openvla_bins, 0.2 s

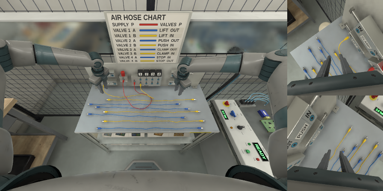R 259 -30 809, 11 53 84, 44 73 -52, 36. L -291 -44 785, -13 56 82, 43 -71 55, 36. Base. Head 0 53. Camera 736, 0 -60 -80

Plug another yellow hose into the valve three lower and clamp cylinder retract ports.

164 131 131 127 145 150 72 135 138 139 129 111 105 72 128 128 128 128 128
